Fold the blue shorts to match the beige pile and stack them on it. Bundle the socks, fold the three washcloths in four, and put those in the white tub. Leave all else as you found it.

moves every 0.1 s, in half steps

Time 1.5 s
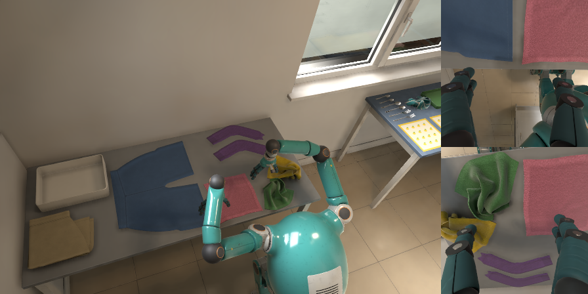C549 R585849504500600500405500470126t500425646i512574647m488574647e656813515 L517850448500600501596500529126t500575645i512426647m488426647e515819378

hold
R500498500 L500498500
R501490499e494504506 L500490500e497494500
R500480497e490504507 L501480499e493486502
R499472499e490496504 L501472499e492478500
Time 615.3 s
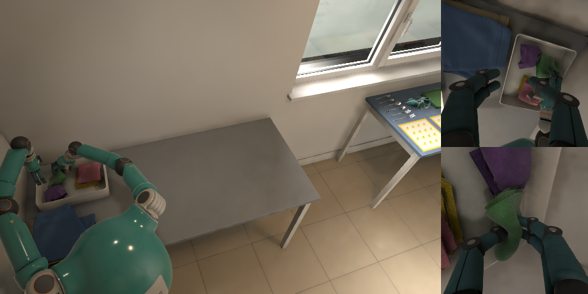C549 R296868504439578488428439468008t500485645i512510647m488510646e401820483 L306821464500600500447500585048t500533646i512468647m488468647e319769391

R500500500
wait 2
R504500501500502500500
R510502502
R514504503500504500500
R516504502500506500500e524502516
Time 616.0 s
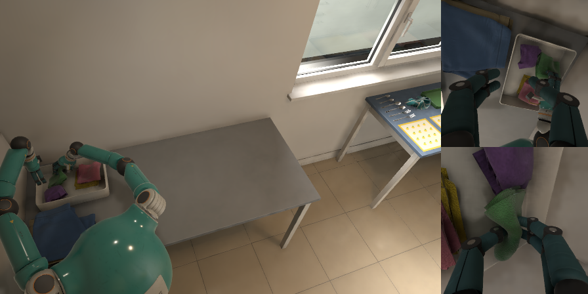C549 R298868505439578489427439470008t500485645i512510647m488510646e404821485 L306821464500600500447500585048t500533646i512468647m488468647e319769391

R518506502500508500500
R520510503500510497500
R518512502501510496500
R516512499501508493500
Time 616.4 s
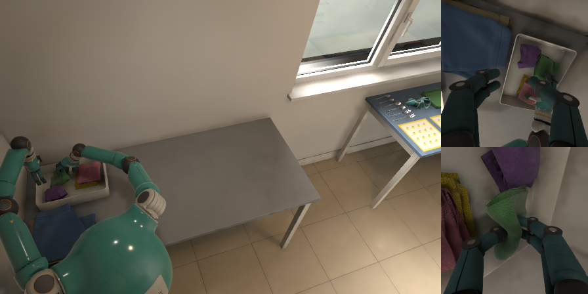C549 R301870505439579493425439474008t500485645i512510647m488510646e409822488 L306821465500600500447500585048t500533646i512468647m488468647e319769391

R514514500503508489500
R511514500503508486500
R508514500503508483500
R506516500503506483500
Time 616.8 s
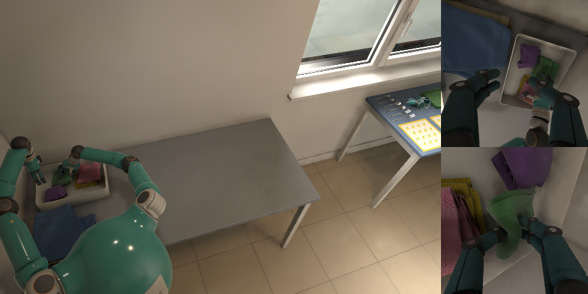C549 R304873505447585498418448478008t500484645i512510646m488510646e408821487 L306821464500600500447500585048t500533646i512468647m488468647e319769391

R501516499503504483500
R499512499504504482500
R499510499503502483500
R499508499503502486500
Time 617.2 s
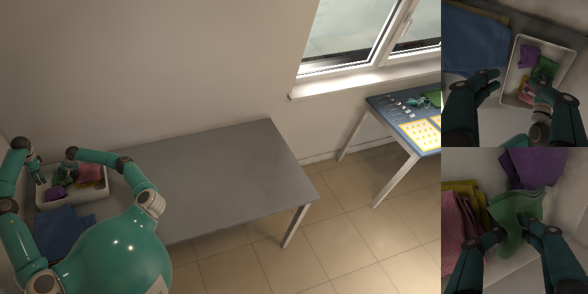C549 R305876505458591501411459478008t500484645i512510646m488510646e401819484 L306821464500600500447500585048t500533646i512468647m488468647e319769391

R499506499503502489500
R497504500502502490500
hold
R500500500501500499500
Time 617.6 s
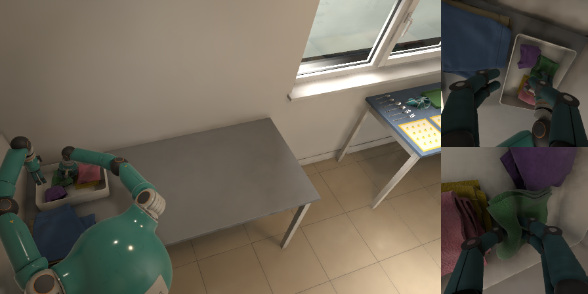C549 R305878505465593503408466479008t500484645i512510646m488509646e397817481 L306821464500600500447500585048t500533646i512468647m488468647e319769391

hold
R500500500
hold
hold
R500500500500500497500t500507497i500498498m500498499
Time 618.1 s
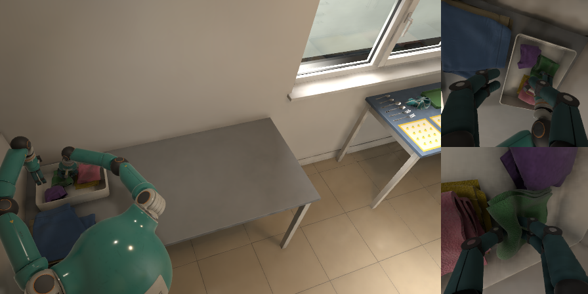C549 R305878505464593503408466479008t500484645i512510646m488509646e397817481 L306821464500600500447500585048t500533646i512468647m488468647e319769391

R500498500t500493500i500512500m500513501
R500496500500500497500t500483500i500522500m500522501
R500498500501500496500t500482500i500521500m500522500
R500498500501500496500m500514500
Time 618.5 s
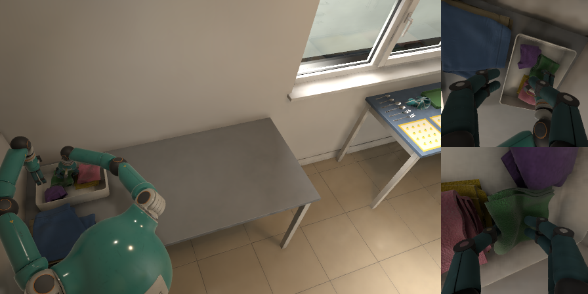C549 R305877505466594504408468479034t500473645i512524646m488524647e395816480 L306821464500600500447500585048t500533646i512468647m488468647e319769391

R500498500501502496500t500495500i500506500m500506500
Rt500499500i500501500m500501500
R500498500500500497500t500501500
R500498500500500494500
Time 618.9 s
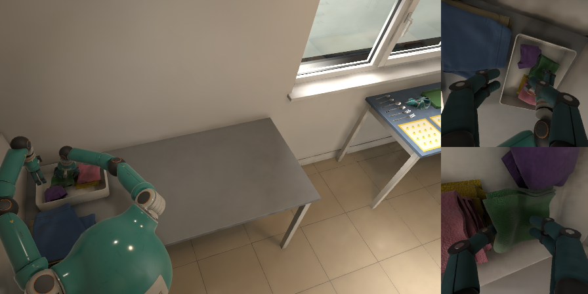C549 R305877505469595504407471479051t500465645i512533646m488533647e394815479 L306821464500600500447500585048t500533646i512468647m488468647e319769391

hold
R500498500501500496500
hold
hold
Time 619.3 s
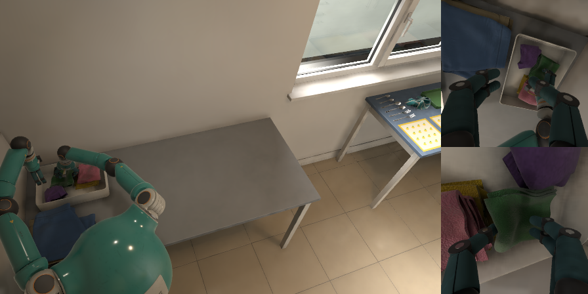C549 R305877505472596505406474479050t500466645i512533646m488533647e392814478 L306821464500600500447500585048t500533646i512468647m488468647e319769391

hold
hold
R504494501500500497500
R508490503
R513486502
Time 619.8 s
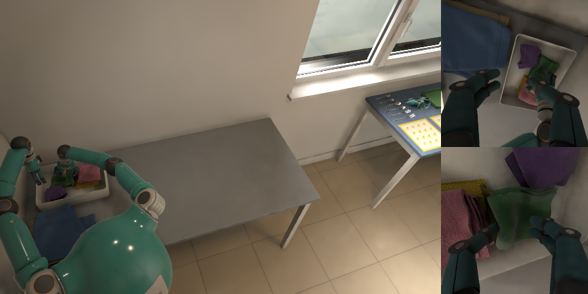C549 R306875506473596505406475479050t500466645i512533646m488533647e392814478 L306821464500600500447500585048t500533646i512468647m488468647e319769391

R517484503500502497500
R518480504
R518478502500500497500
R516476502500500497500
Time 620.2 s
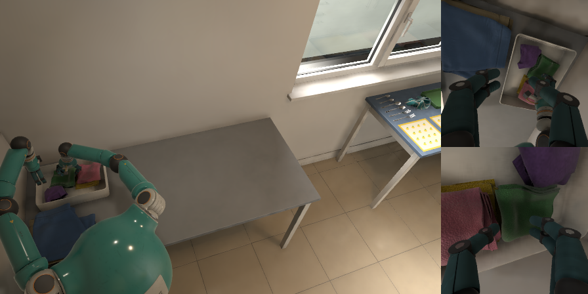C549 R310871506475597506405477479050t500466645i512533646m488533647e396812482 L306821464500600500447500585048t500533646i512468647m488468647e319769391

R511472500500500497500
R507470499501498496500
R504470496500498494500
R503468494500498494500
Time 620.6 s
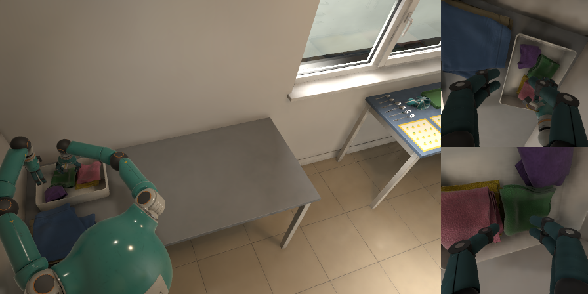C549 R311865506478597506405479478050t500466645i512533646m488533647e397809484 L306821464500600500447500585048t500533646i512468647m488468647e319769391

R503470494
R501472493500498497500
R503476494500498497500
R500480494500498497500
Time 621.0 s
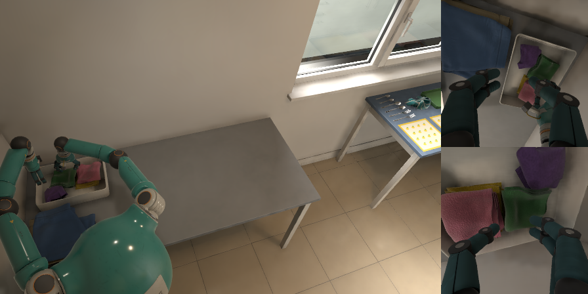C549 R312859504480598506404482477050t500466645i512533646m488533647e397806484 L306821464500600500447500585048t500533646i512468647m488468647e319769391

R501484496
hold
hold
hold
Rt500491500i500509500m500508500 Lt500508500i500492500m500492500
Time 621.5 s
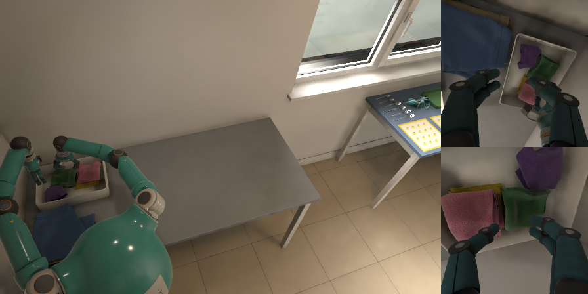C549 R312857504481598506404482477050t500466645i512533646m488533647e397805484 L306821465500600500447500585048t500533646i512468647m488468647e319769391

R500498500501500499500t500483500i500517500m500517500 Lt500517500i500484500m500483500
R500496500t500476500i500524500m500524500 Lt500524500i500477500m500476500
R499496499t500477500i500524500m500527500 Lt500525500i500474500m500474500
R499498499t500476500i500525500m500522500 Lt500526499i500473499m500474499
